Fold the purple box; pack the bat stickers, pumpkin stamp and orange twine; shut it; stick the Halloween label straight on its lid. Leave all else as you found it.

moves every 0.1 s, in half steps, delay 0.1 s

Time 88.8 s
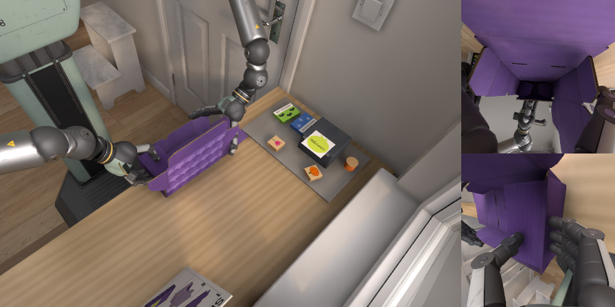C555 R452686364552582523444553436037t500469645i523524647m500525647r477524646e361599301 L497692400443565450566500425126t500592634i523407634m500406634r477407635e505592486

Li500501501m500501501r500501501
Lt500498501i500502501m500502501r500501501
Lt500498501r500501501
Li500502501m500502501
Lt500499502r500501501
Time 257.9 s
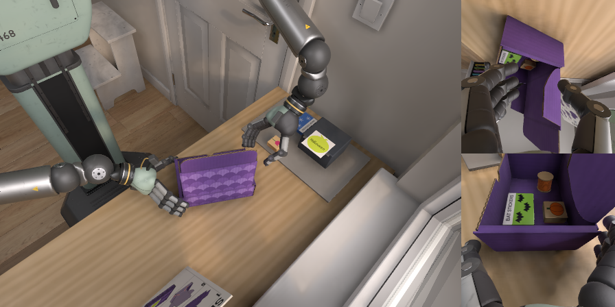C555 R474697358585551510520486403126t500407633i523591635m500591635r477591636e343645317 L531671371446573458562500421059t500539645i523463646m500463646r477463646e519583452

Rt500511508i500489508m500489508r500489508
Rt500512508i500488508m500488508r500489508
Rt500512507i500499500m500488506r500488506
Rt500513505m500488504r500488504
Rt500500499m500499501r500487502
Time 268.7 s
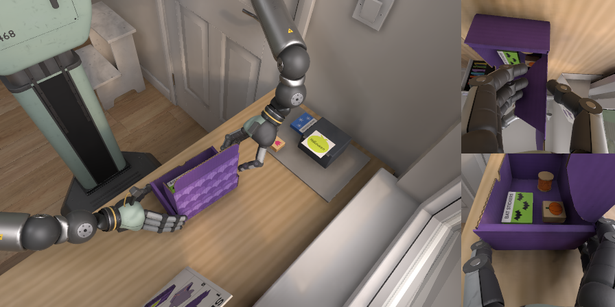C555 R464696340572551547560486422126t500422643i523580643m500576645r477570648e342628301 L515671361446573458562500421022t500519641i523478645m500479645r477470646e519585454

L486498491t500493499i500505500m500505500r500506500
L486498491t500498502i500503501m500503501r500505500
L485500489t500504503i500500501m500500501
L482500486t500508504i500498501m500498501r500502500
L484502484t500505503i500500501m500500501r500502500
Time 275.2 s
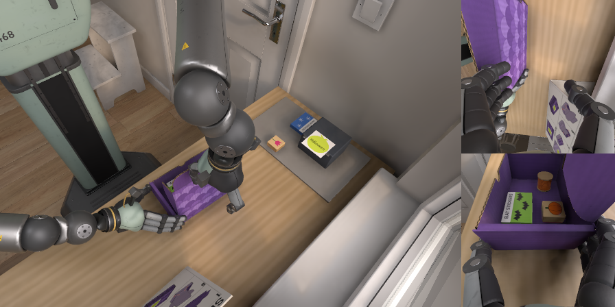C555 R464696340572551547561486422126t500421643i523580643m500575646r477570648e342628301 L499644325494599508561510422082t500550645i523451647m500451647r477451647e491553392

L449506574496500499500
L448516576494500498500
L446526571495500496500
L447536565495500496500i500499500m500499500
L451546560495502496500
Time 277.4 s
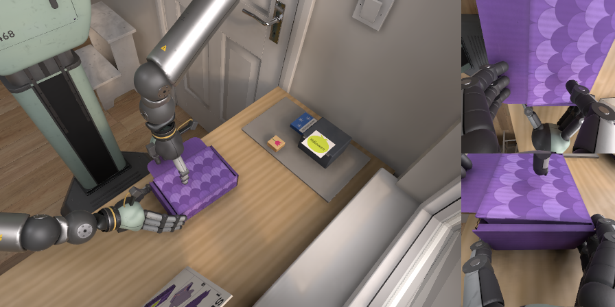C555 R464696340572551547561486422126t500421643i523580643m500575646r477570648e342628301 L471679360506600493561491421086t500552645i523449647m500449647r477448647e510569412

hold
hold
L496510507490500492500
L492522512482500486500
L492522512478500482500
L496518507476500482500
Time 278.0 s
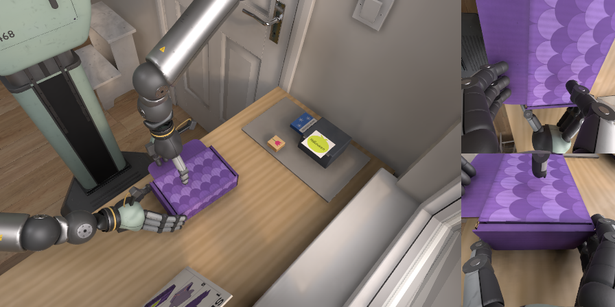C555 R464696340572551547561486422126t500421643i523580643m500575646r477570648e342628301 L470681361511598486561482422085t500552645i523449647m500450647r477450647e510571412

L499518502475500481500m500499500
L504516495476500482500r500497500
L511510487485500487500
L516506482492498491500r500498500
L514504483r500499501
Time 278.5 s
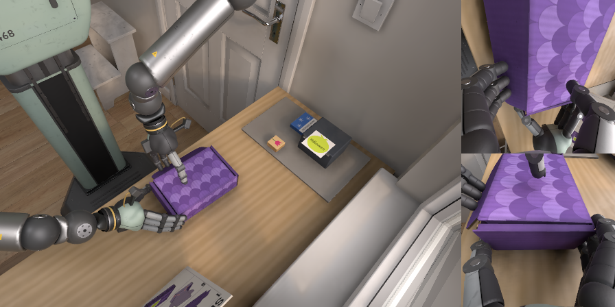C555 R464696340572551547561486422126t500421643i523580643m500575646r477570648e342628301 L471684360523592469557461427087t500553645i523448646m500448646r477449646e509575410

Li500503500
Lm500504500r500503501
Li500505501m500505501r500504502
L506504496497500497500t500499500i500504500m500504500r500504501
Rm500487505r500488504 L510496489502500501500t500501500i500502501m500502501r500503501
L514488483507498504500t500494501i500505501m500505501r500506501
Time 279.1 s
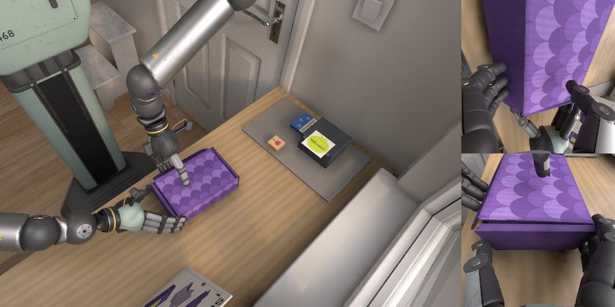C555 R464696339572551546560486421126t500422643i523580642m500576645r477571648e342628301 L472684359524592469556461427088t500552645i523446646m500446646r477446646e509575410

L514480483508498507500t500484500i500510501m500511501r500512501
Ri500497502m500485505r500486504 L510476489508500507500t500479499i500513501m500514501r500515501
L506476494508500507500t500474496i500516500m500517500r500518500
L504476495508498507500t500479496i500514499m500515499r500516499
L506480496508498507500t500479494i500518497m500518497r500520497e498482499
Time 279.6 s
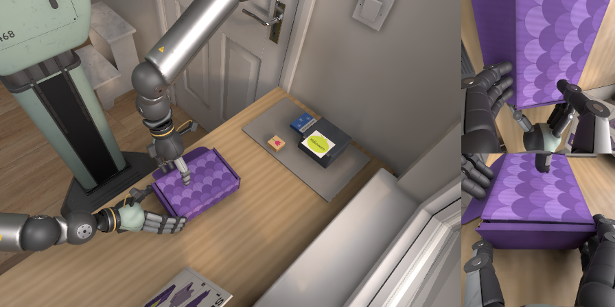C555 R464696339573551546560487421126t500423644i523581642m500576645r477571648e342628301 L474679356517596477559471424061t500534644i523456647m500456647r477455647e510571412

Rm500487505r500488504 L506482494508500507500t500512502i500501500m500501500r500502500e495480496
Re506496496 L508486490510500508500e496488494
L511492487514500509500t500513504i500499501m500500501r500505501
L511496485515500511500t500507501i500499500m500500501r500505500
L511500485515500513500i500501500m500501500r500508500
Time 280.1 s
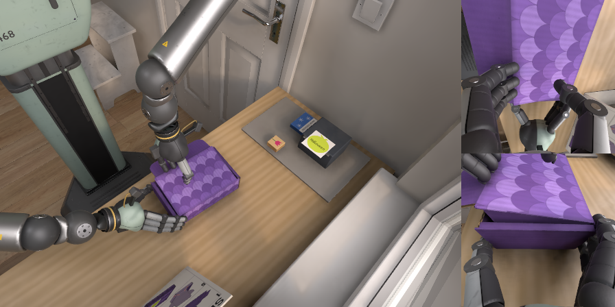C555 R464696340572551547560487421126t500422643i523581643m500576645r477571648e342628301 L476675354510599488561484422053t500535645i523464647m500464647r477459647e509567412

Lr500510499
L503500499503500503500r500505500
Lr500501500
Lr500498500
hold
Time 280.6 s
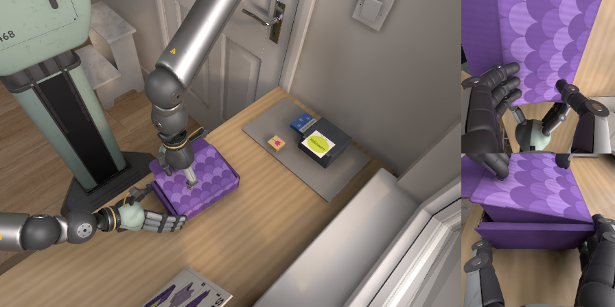C555 R464696340572551547560487421126t500422643i523581643m500576646r477571648e342628301 L477676352503600495561494421054t500536645i523465647m500465647r477468647e509567410

hold
L499500504
hold
hold
Li500499500
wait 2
L496502505504500501500t500503500i500496500m500497500r500497500
L494502506509500505500t500502500i500497500m500498500r500498500
L494502506510502508500t500505500i500493500m500494500r500495500
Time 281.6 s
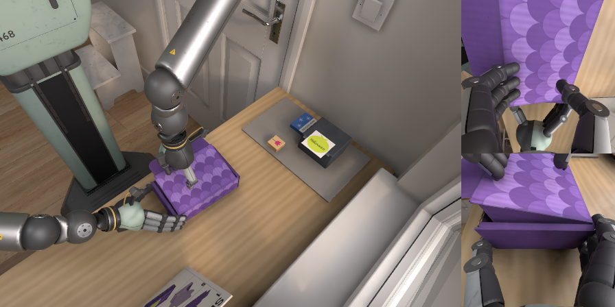C555 R464696340572551547560487421126t500422643i523581643m500576646r477570648e342628301 L477676353503600497561496421055t500537645i523464646m500465647r477465647e509568410

L494504504508502507500t500501500i500496500m500498500r500498500
L494504506508502507500t500504500i500494500m500495500r500495500
L493502508508502507500t500502500i500497500m500498500r500498500
L491502508503500503500t500505500i500494500m500495500r500494500
L491504508495500496500t500502500i500499500m500498500r500498500
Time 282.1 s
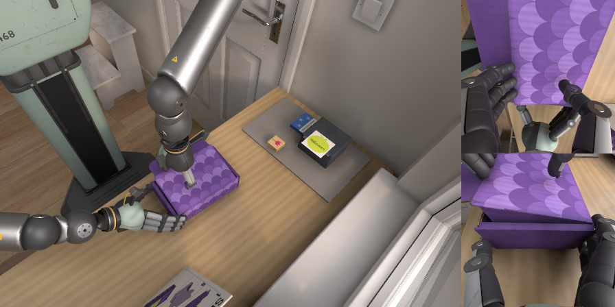C555 R464696340572551547560487421126t500422643i523581643m500576646r477570648e342628301 L475677354496600506560507420063t500541645i523458646m500460646r477461646e507569408

L490504511492500493500t500505500i500498500m500495500r500494500
L490504511492500493500t500502500i500501500m500498500r500497500
L489504509491500495500t500505500i500497500m500495500r500493500
L489504507491500495500t500502500i500499500m500499500r500496500
L491504508494500494500t500505500i500496500m500495500r500495500
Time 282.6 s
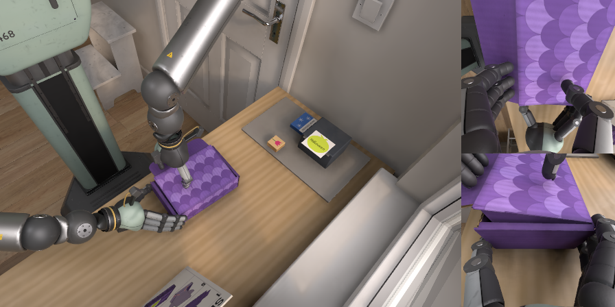C555 R464696340572551547561487422126t500422643i523581643m500576646r477570648e342628301 L473678356501600498560498420072t500545645i523456646m500456646r477454646e509569410

L492504510496500494500t500502500i500499500m500498500r500501500
L493506508495500496500t500505500i500495500m500494500r500498500
L493506508495500496500t500502500i500498500m500497500r500501500
L494506506495500496500t500505500i500495500m500494500r500496500
L492508506495500496500t500501500i500499500m500499500r500499500
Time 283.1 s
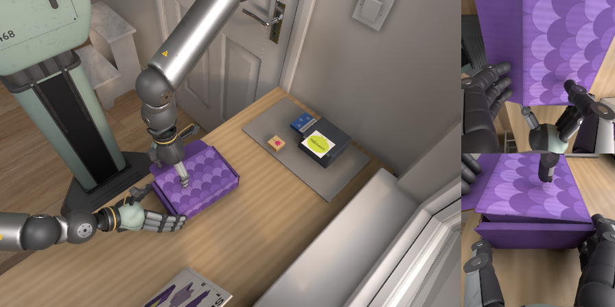C555 R464696340572551547561487422126t500422643i523580643m500576646r477570649e342628301 L471680358505600494560492420081t500549645i523452646m500451646r477452646e509570410

L494508504495500496500t500504500i500496500m500497500r500495500
L497506503495500496500t500501500i500499500m500501500r500497500
L497506501493500496500t500504500i500496500m500497500r500494500
L500508500493500496500t500501500i500499500m500500501r500497500
L503508499493500496500t500504500i500496500m500496500r500496500
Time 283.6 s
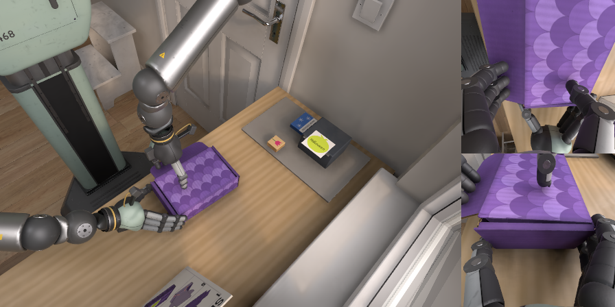C555 R464696340572551547561487422126t500422643i523581643m500576646r477570648e342628301 L470682358509599488560486421087t500553645i523448647m500448647r477447647e509572410

L503508497494500494500t500502500i500499500m500499500r500501500
Rm500486504r500489502 L503508497496500494500t500505500i500495500m500496500r500498500
L504508495495500496500t500502500i500498500m500498500r500501500
L507508492493500496500t500505500i500495500m500495500r500497500
L509510490491500495500t500501500i500498500m500498500r500499500e499506496
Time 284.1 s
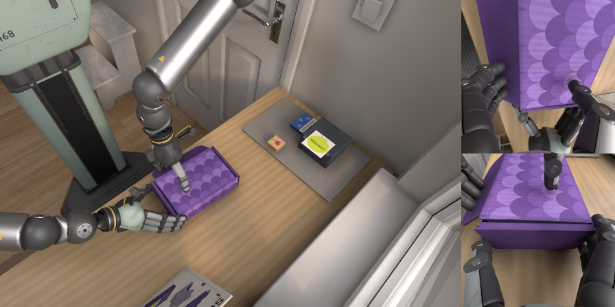C555 R464696340572551547561487422126t500422643i523580643m500575646r477570648e342628301 L471684357512598484559480422095t500556645i523444646m500444647r477444646e509574410

L513512485493500496500t500504500i500495500m500495500r500497501e498506493
L517514480494500494500t500507500i500493500m500493500r500494501
L521516473t500510499i500490500m500491500r500492501
L524518470t500510500i500490501m500491501r500493501
L519518479t500512500i500492501m500492501r500496502
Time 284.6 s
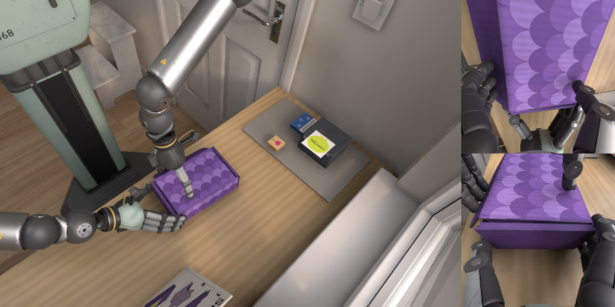C555 R464696340572551547560486422126t500422643i523581643m500575646r477570648e343628301 L474684353513598483558478422119t500564645i523427644m500427644r477427644e508573409

L512518489t500508501i500497502m500497502r500498503
Lt500507500i500503504m500503504r500504505
Li500508505m500509505r500510506
L505510497r500514507
L509510492493498496500i500511506m500511506r500516508
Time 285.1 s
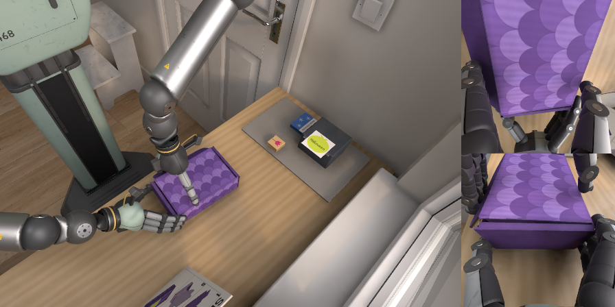C555 R464696340572551547560486422126t500422643i523581643m500575646r477570648e342628301 L475685351513598483558479422126t500575645i523415642m500415642r477415642e508574408

L514508483497498497500i500511505m500512506r500516507
L517508480505500504500i500512505m500514506r500517507
L514506482512500508500i500514506m500515506r500519507
L510504489506498506500i500513505m500514505r500518506
Rt500512504m500485506r500487504 Lt500496501i500515504m500517505r500518505
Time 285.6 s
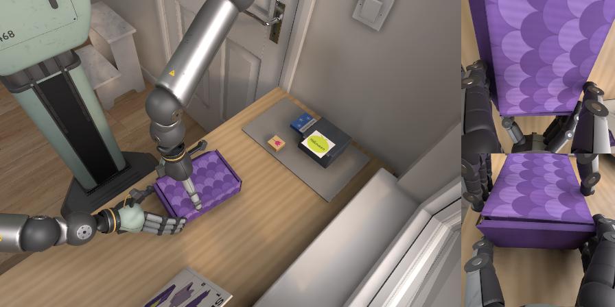C555 R464696339573551546560487421126t500423644i523581642m500576645r477571647e342628301 L477686349507599492559490420126t500579643i523421645m500421645r477420645e507575407

Lt500494502i500515504m500517505r500518505
Lt500492503i500515504m500517505r500519506
Rt500510504m500481506r500485505 Lt500490504i500514504m500516505
Lt500489505m500516505r500518506
L505500491i500509503m500510503r500512504
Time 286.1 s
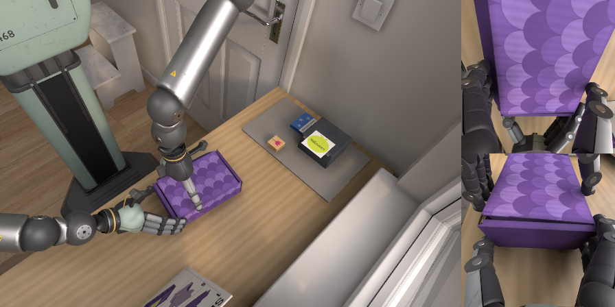C555 R464696338573551546559487421126t500424644i523582642m500577645r477572647e342628301 L477686349506600492559490420126t500582642i523425646m500424646r477423645e507575407

L505494491498498499500t500488505i500506502m500507502r500509503
Ri500496502m500484506r500486504 L507488492i500505502m500506502r500507502
L504486493i500506502r500507503
L501484496t500493503m500507503r500508503
L501486498t500494503i500505502m500506503r500507503
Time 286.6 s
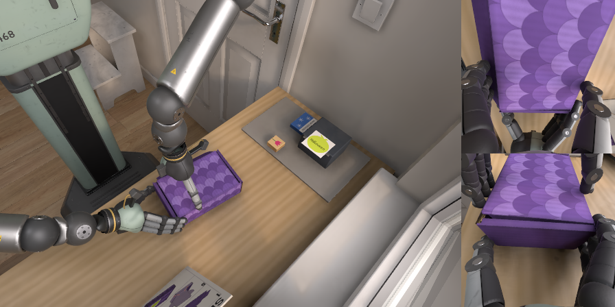C555 R464696339573551546559487421126t500423644i523581643m500576645r477571648e342628301 L478684349506600493559491420126t500574645i523425646m500424645r477423645e507574407

L501490498498498499500
Rt500511504r500489503 L501492498502498501500i500504502m500505502
L501492498
L498492499501498503500
R499500508498498499500 L497492501503498503500t500498500i500503501m500504501r500505502
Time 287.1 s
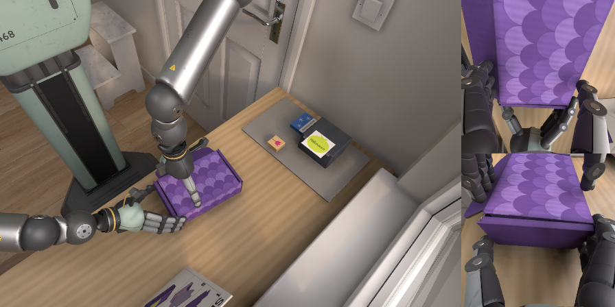C555 R464696339573551546560487421126t500422644i523580643m500575646r477570648e342628301 L477682349505600494560492420125t500570647i523428647m500427647r477426646e507572407

L499492502t500497501i500503501r500505502
Rt500514505i500496502m500487504r500490502 L499492502501500503500t500497501i500503501m500503501
Rt500513504i500487505m500497500r500498499 L499492502503500503500t500497501i500503501m500503501r500505502
Rm500499500 L499492504t500496501m500503501
Rt500510502i500489504m500498499r500500498 L497494503502500501500t500496501i500503500m500503501r500504501
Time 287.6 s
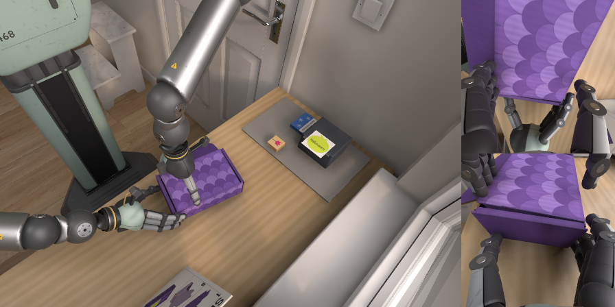C555 R464696340572551547561486422110t500435649i523572647m500564650r477560650e342628301 L477680349502600498560497420118t500566648i523431648m500430648r477430648e507571407

Ri500494502 Lt500496501m500503501
R499498502t500507500i500494501r500499499 Lt500495501i500503501m500503501r500503501
Rt500506500i500494501m500497500r500498500 L499500502t500495501m500503501r500503501
Rt500506499i500494500m500496500r500497500 Lt500495501i500503501m500504501r500504501
Rt500505499i500494500m500496500r500496500 Lt500494500i500504500r500504500
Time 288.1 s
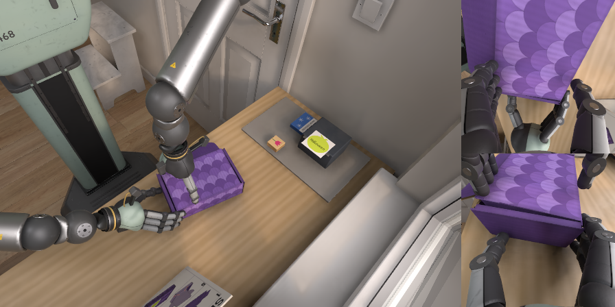C555 R464696340572551547561486422098t500444650i523564649m500561649r477558649e342628301 L477680349502600498560498420109t500561650i523434649m500434649r477434649e507571406

Rt500505499i500494500m500496500r500496500 Lt500494500i500504500m500504500r500504500
Rt500503498i500495499m500496499r500496499 Lt500493500i500504500m500505500r500504500
Rt500499498i500497499m500498499r500498499 Lt500493499i500505500m500506500r500505500
Rt500487496i500503498m500506498r500508498 Lt500493499i500506500m500506500r500505500
Rt500485497i500507498m500509498r500511498 Lt500492499i500507500m500506500r500506500
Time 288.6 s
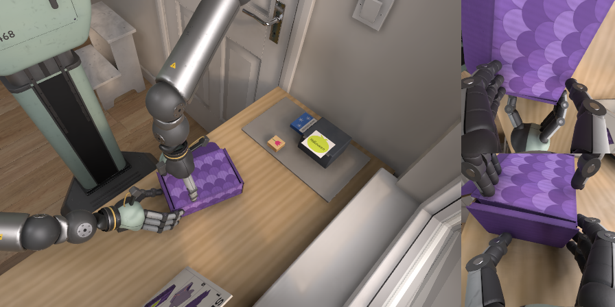C555 R464696340572551547560486422089t500449648i523559648m500555648r477553648e342628301 L477680349502600498560498420093t500551650i523440649m500440649r477441649e507571406

Rr500510499 Lt500492499i500507500m500506500r500506500
Ri500503499 Lt500491498i500507499m500507499r500507499
Ri500501500 Lt500491497i500508499m500508499r500508499
Rt500498500m500501500 Lt500490497i500508499m500508499r500508499
Lt500518497i500492498m500493498r500493498
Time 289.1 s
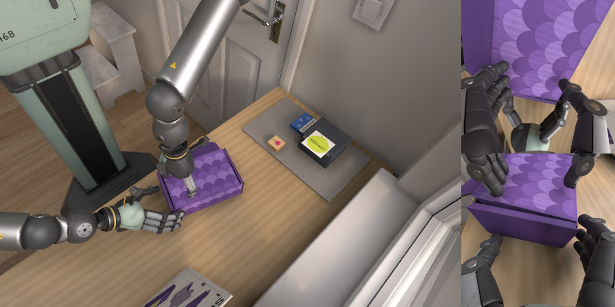C555 R464696340572551547560486422110t500435645i523565646m500563647r477564647e342628301 L477680349502600498560498420072t500540647i523451648m500450648r477451649e507571406

Rt500499500i500499500 Li500489498m500489498
Li500486498m500487498
Li500490498m500495499
Lm500499500
Li500497499m500502500
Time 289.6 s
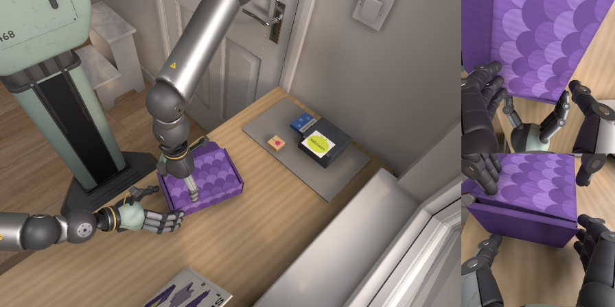C555 R464696340572551547560486422112t500434645i523564646m500564647r477564647e342628301 L477680349502600498560498420099t500557645i523439646m500441646r477444647e507571406

R500496500503498503500t500498500i500502500m500502500r500502500 L498498506498504499500i500503501
R499488496513492511500 L493494517498518499500i500505501r500499500e504488508
R501478492524486516500t500498500i500502500m500502500 L489490526498530499500e503482509
R501476492527484519500t500498500i500503500m500502500r500502500 L488490530498530499500r500498499
R501478492527484519500i500502500 L493492535496522499500
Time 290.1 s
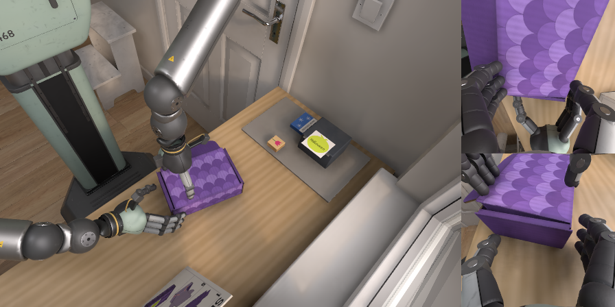C555 R464693339564550558566501425116t500432645i523566646m500566647r477566647e346625299 L475678353502600497548496412099t500559645i523441646m500442646r477443647e508569408

R504480495527482519500t500497500i500503500m500503500r500503500 L498498539492512498500
R506482496525480519500t500499500i500501500m500501500r500501500 L501504542491504495500
R514482496521476513500t500496500i500504500m500504500r500504500 L501506542489500494500r500500501
R520486498518470510500t500499500i500501500m500501500r500501500 L500510538487500496500
R523488501518466508500t500495500i500504500m500504500r500504500 L498518531485500495500r500501500
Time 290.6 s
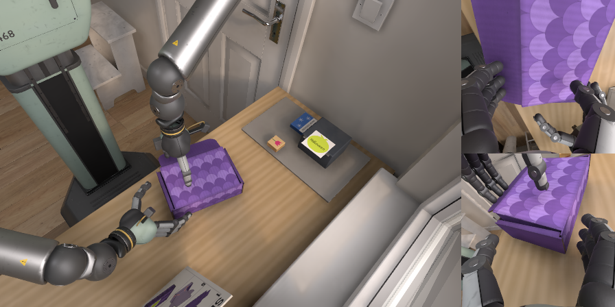C555 R466689337544543579577528443124t500429645i523570646m500570646r477571646e364620298 L475679363505599489540488409099t500559645i523442646m500442646r477441646e512568417

R522490505517470507500m500503500r500503500 L498522525485500493500r500501500
R520490509511476506500
R512490514507482504500 L497502503
R503494511
hold
